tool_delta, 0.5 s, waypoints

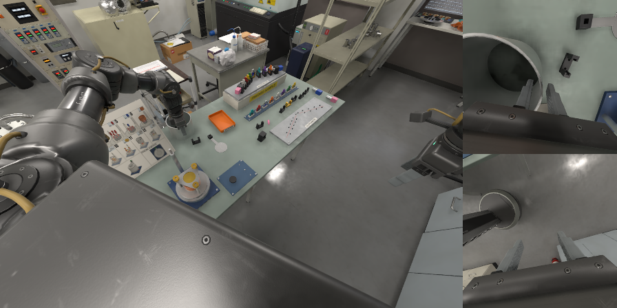R 460 371 191, 0 100 0, 80 0 60, 69. L -268 636 590, 0 100 0, 45 0 -89, 28. Base. Camera 1553, 0 82 57, 100 0 0

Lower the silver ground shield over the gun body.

R500500500 L501500500500500500475 B500500500
